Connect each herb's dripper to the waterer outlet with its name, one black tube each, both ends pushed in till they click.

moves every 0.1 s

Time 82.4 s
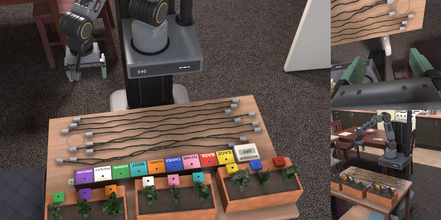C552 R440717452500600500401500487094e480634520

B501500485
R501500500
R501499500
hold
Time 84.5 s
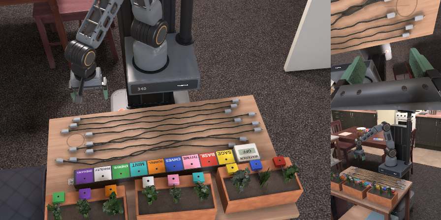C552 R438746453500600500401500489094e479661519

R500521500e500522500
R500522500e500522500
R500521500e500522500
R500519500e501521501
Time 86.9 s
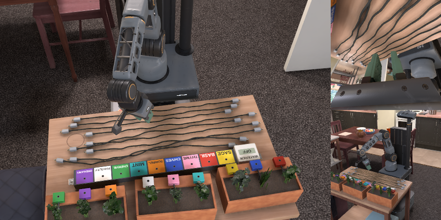C552 R488756439533592521416519551023e483678507

R540500489508516492500
R540501489508517492494
R540500490508517492500
R540501490509517492500
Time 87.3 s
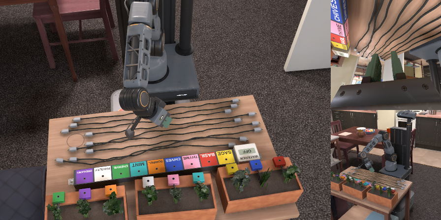C552 R505756435548585522433520571023e485680502

R540501490509517492500
R539502490508517492500
R540502491508517492500
R540503491508517492500
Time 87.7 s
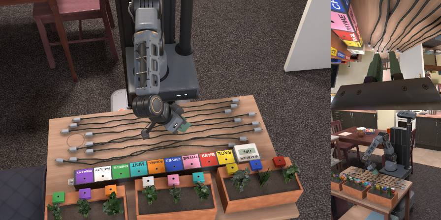C552 R521757431562576519454515587018e487682498

R540503491508517492500
R540504491508517492500
R540505491509517492500
R540506491508516492500
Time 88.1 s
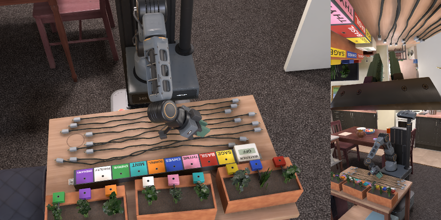C552 R538759427573567512477507597018e491683495

R541508491508515493500
R541510492507514494500
R536512492504510496500
R530513494502506497500
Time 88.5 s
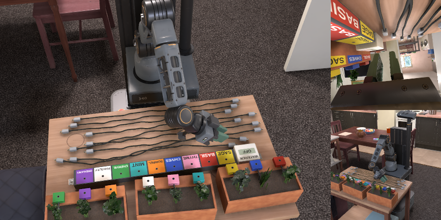C552 R554763424579561505494500600017e496686491

R522514496
R513512498
R506507499
hold
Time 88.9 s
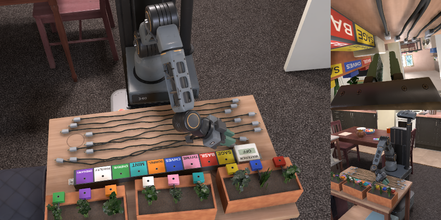C552 R559767423580560504495500600017e500689488

hold
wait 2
R502505504500501497506
R504510508500501494500
R504513509500501492500
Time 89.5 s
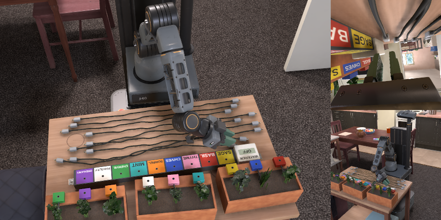C552 R560769425582557503496500600017e500689488

R503513507500501492500
R502513504
R501510502500500498500
R500506503
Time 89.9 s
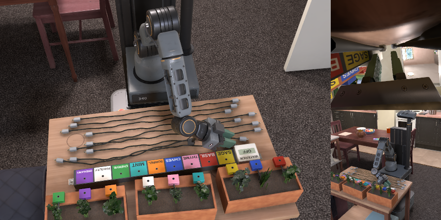C552 R561774427586550502497500600023e500691485

R500504503
R500503502
R500503500
R500504500
